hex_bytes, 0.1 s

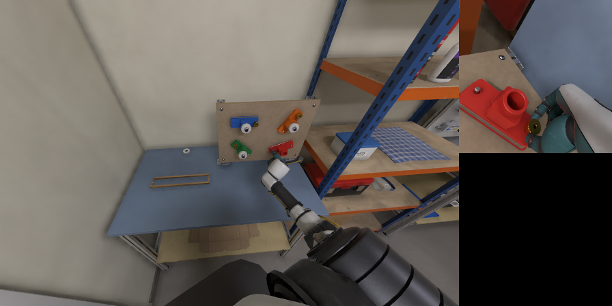R 254 597 654, -9 0 100, 39 92 4, 8, tips 11 31 123, 16 63 125, 7 45 62, -10 43 55, -22 42 51. Base. Head -30 42. Camera 1544, 0 67 74, 100 0 0

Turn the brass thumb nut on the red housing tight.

8007FF7F38017FC819FFF800800800800800800800800800800800800800800800800800800800800
